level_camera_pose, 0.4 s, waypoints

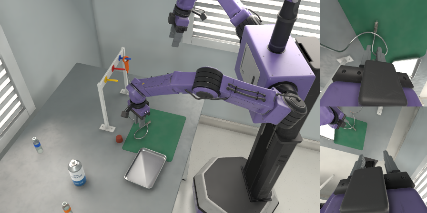R 65 768 1103, -20 98 -3, -14 0 99, 56. L -84 1074 900, 0 100 0, 68 0 -73, 18. Base. Camera 1131, 1 73 68, 100 -1 0
R516692526480598497486500599056 L479769475500600500568500427018 B500500500

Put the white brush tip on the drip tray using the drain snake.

L478779476
